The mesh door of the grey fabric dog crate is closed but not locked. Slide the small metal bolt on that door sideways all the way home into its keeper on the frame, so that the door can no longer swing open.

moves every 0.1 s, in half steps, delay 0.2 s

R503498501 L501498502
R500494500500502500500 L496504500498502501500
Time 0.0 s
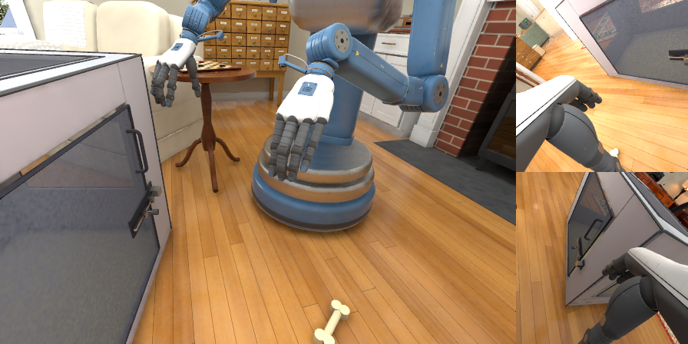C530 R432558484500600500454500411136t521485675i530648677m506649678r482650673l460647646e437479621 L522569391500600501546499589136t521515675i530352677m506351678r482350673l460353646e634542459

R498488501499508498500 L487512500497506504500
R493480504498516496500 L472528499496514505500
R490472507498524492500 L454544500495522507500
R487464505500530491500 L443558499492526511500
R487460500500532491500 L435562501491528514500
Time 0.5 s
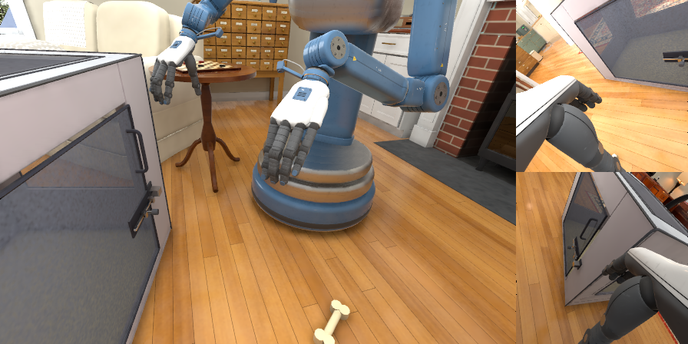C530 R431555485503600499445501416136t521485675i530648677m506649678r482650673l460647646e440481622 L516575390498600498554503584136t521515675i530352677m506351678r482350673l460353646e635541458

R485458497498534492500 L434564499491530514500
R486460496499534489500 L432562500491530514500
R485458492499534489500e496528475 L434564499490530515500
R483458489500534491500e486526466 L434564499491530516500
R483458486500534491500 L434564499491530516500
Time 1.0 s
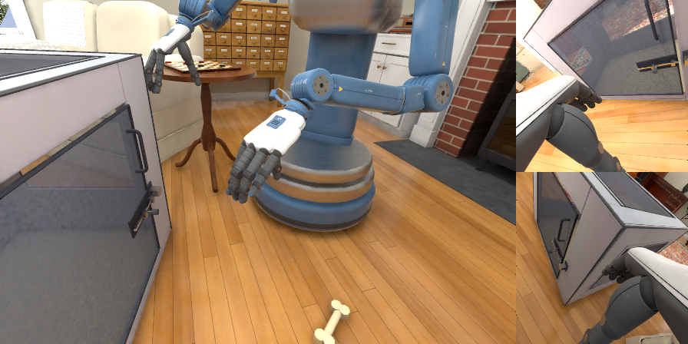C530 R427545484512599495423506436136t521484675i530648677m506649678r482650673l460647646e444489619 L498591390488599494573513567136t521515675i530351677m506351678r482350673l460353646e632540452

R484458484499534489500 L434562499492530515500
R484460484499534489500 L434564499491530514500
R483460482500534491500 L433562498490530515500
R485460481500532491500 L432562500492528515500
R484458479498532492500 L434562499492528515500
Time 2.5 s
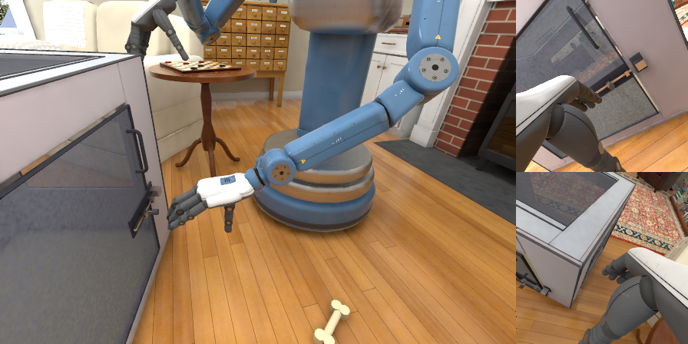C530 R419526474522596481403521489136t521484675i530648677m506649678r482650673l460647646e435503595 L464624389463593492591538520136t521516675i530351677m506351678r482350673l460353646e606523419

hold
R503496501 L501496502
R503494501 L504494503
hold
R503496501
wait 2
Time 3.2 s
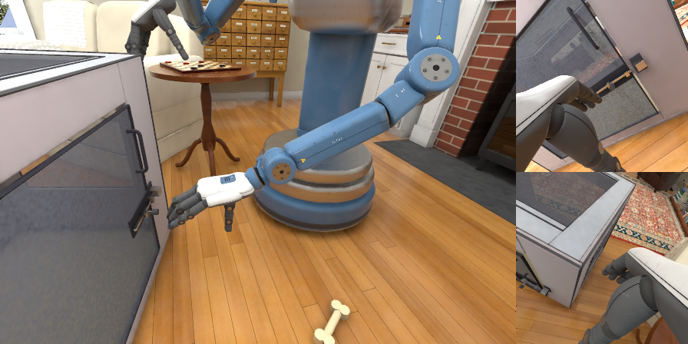C530 R419526474522596481403521489136t521484675i530648677m506649678r482650673l460647646e435503595 L464623389463593492591537520136t521516675i530351677m506351678r482350673l460353646e607524419

R503498494 L487500500
R503498485 L472504504
R503500476 L457508505
R502500470 L453512505
R504500466 L452510503
R504500466 L455506506
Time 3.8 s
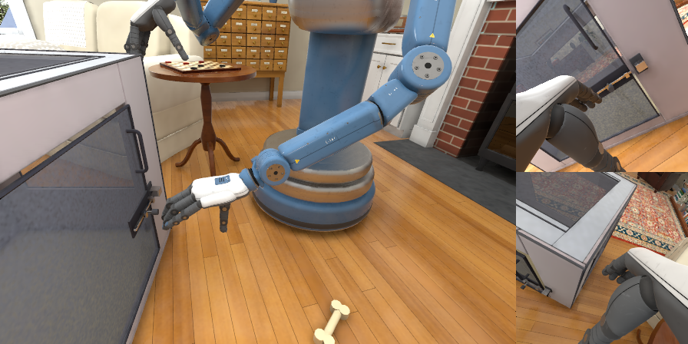C530 R419526471523596482403521489136t521484675i530648677m506649678r482650673l460647646e433504590 L458625390463593493591537520136t521516675i530351677m506351678r482350673l460353646e597522420

R504498470 L467504511
R504498478 L474500514
R503498485 L486502521
R504498491 L491498525
R503496494 L495498525
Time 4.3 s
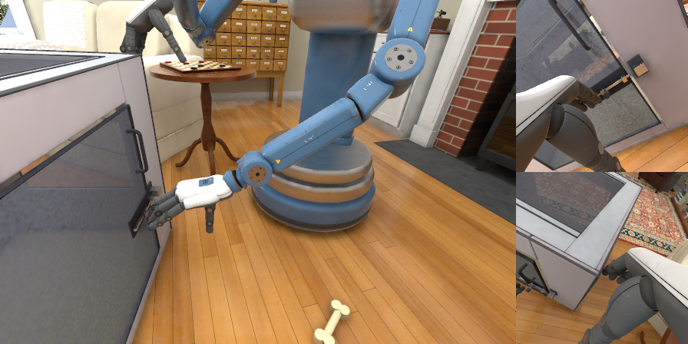C530 R419527463522596482403521489136t521484675i530648677m506649678r482650673l460647646e431506582 L448627392463593493591537520136t521516675i530351677m506351678r482350673l460353646e586520423

R502496495 L495496528
R502498495 L495498532
R502498495 L493498538
R503498494i502501500 L494498540i505501501
R503498494i503501500 L492496541i506501501
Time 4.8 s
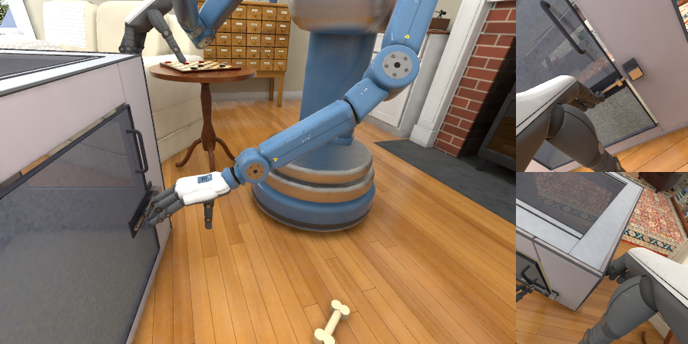C530 R420527461522596481403521489136t521484675i528648677m506649678r482650673l460647646e430507580 L447628396464593492590537521136t521516675i525351676m506351678r482350673l460353646e588525429

R502498492i504501500 L492496541
R502498492i505501500 L492498541i507500501
R502498492 L493498542i508499500
R502498492i506502500 L494498540i508499500
R503498489i507502500 L496498534i509499500
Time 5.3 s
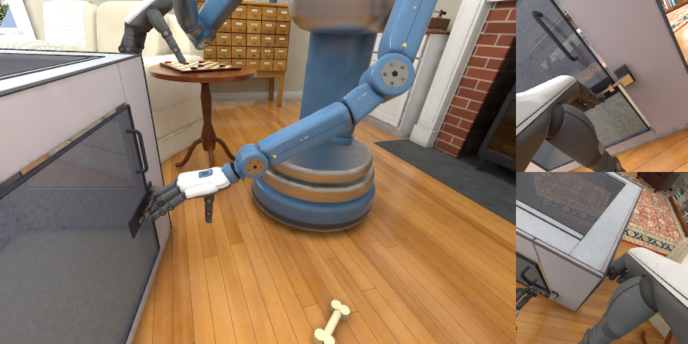C530 R420527461522596481403520491136t521484675i527648677m506649678r482650673l460647646e430507579 L446627404463593492590538522136t521516675i526352677m506351678r482350673l460353646e590529436

R503498489498494501500 L495498532
L494498531
Ri509503500
R502496492i510503500 Li512501501
Ri511503500 Li512502501
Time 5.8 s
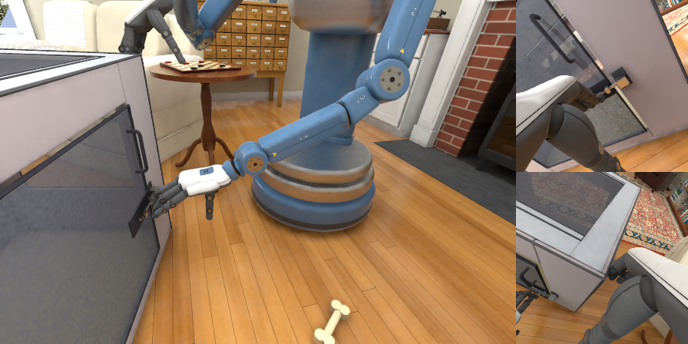C530 R420527460521596481402520492136t521484675i525648677m506649678r482650673l460647646e430507578 L446627406463593492589538525136t521516675i524350676m505351678r482350673l460353646e590532441

Li513502501
Ri512503500 L492496518i514503502
R502496495i513502500 L494496506
R500498500 L494496489i515502501
R501496506i513503499 L495496473i515502501
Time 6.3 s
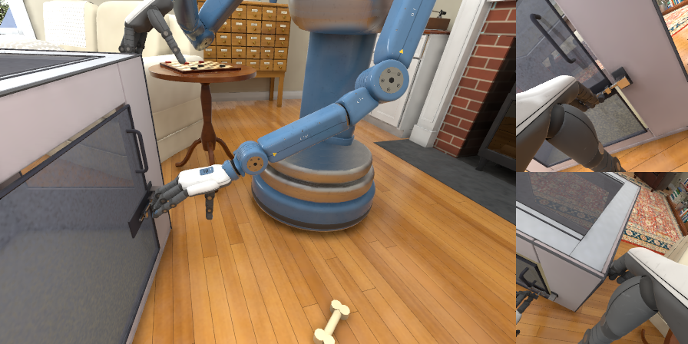C530 R420527460521596481402520493136t521484675i527648677m506649678r482650673l460647646e430508578 L446627405463593492589538525136t521516675i526351677m506351678r482350673l460353646e590531440

R500496516i512503499 L508492468
R500496525 L531486474i508501500
R499494532e505480547 L554480487i503501500
R500494538i502502499 L566478496i493498500
R499496544i494500500 L572476499i491497499
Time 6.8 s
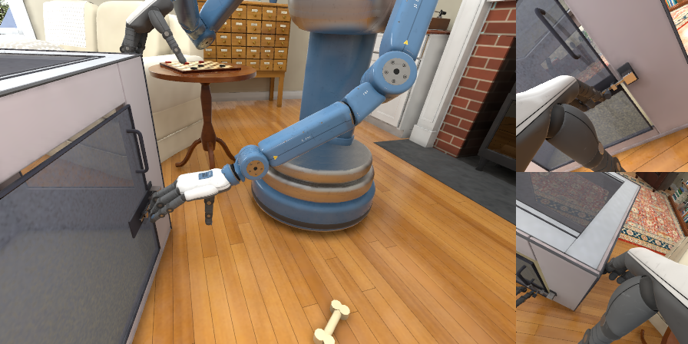C530 R419527464522596481403521490136t521484675i539650677m506649678r482650673l460647646e431505585 L450626399463593492590538521136t521516675i543354678m506351678r482350673l460353646e595527430

R499498544i491498501 L580476500i491498500
R499498539i491498501 L581476499i494499500
R500498534 L581478499i496500500
R500498525 L567480498
R500498516 L547486499i499500500
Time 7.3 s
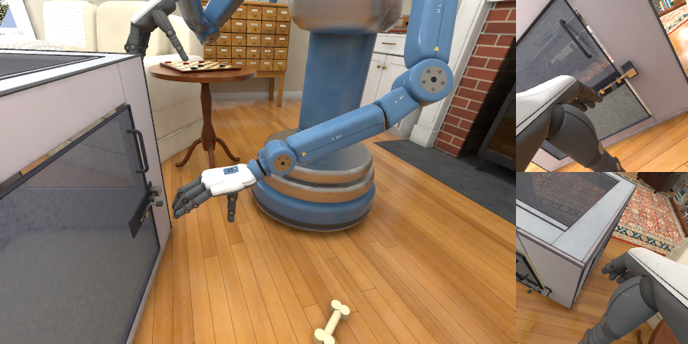C530 R419527474522596481403520488136t521484675i531649677m506649678r482650673l460647646e436503597 L469621398463593492591538519136t521516675i531351677m506351678r482350673l460353646e619530428

R500500509 L524490498
L511494499
hold
hold
hold
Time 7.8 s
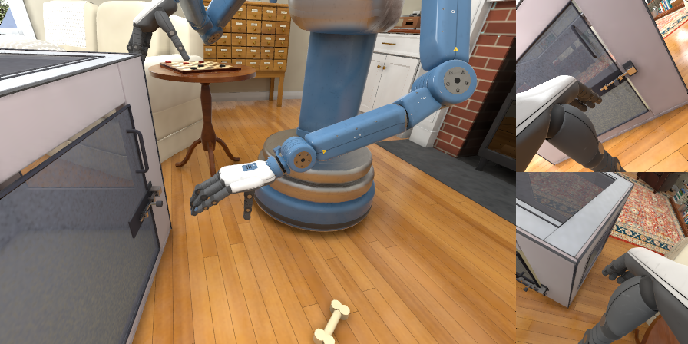C530 R418527477522596481403520488136t521484675i530649677m506649678r482650673l460647646e437502599 L477618398463593492591538520136t521516675i530351677m506351678r482350673l460353646e626530428

hold
hold
hold
hold
hold
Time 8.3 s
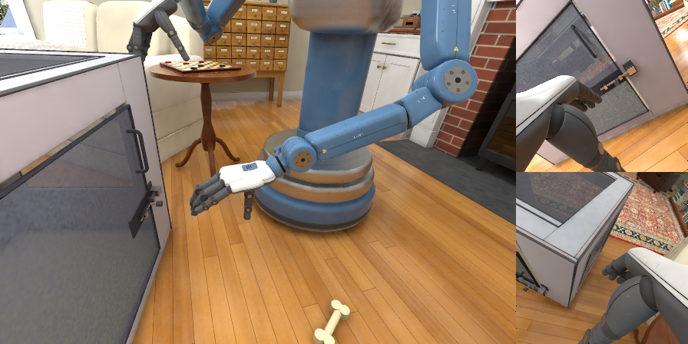C530 R418527477522596481403520488136t521484675i530649677m506649678r482650673l460647646e437502599 L477618398463593492591537520136t521516675i530351677m506351678r482350673l460353646e626530427

hold
hold
hold
hold
hold
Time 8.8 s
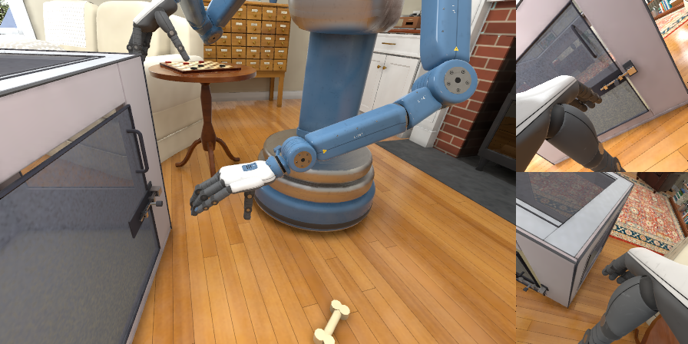C530 R418527477522596481403520488136t521484675i530649677m506649678r482650673l460647646e437502599 L477618398463593492591537520136t521516675i530351677m506351678r482350673l460353646e626530427

done
